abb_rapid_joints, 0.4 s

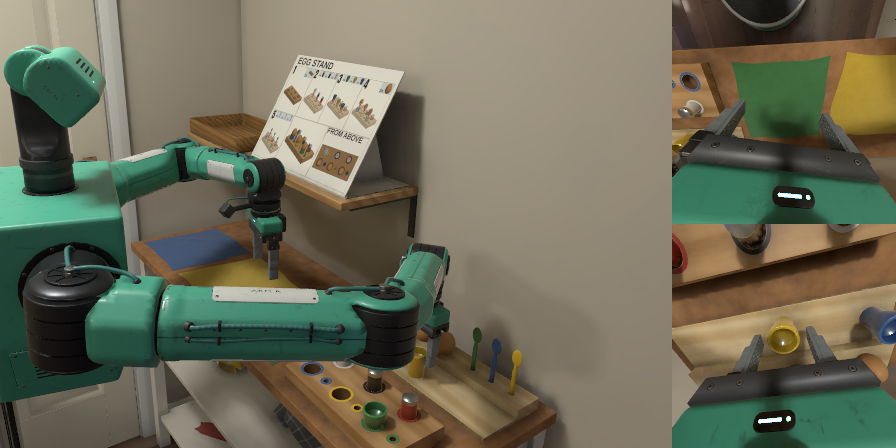R joints 86 19 -97 70 -90 81 -142, 704 -88 61, -1 0 -100, -21 98 1, 64. L joints 87 51 -80 125 92 -97 75, 460 200 178, 0 0 -100, 0 100 0, 110. Torso joints 594. Base. Camera 116 -977 741, 38 86 -35, 92 -39 3
T_ROB_R: MoveAbsJ [86.5,18.9,-96.8,69.5,-90.1,81.2,-141.5], vmax, fine, tool0;
T_ROB_R: g_MoveTo 64.2;
T_ROB_L: MoveAbsJ [86.6,50.7,-80.2,125.3,92.4,-97.1,74.6], vmax, fine, tool0;
T_ROB_L: g_MoveTo 110.0;
Set_torso [593.8];
Set_base [0.0,0.0,0.0];

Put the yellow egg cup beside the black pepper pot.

T_ROB_R: MoveAbsJ [86.0,18.9,-97.0,69.5,-90.4,80.7,-141.5], vmax, fine, tool0;
T_ROB_L: MoveAbsJ [86.7,50.7,-80.1,125.3,92.4,-97.2,74.6], vmax, fine, tool0;
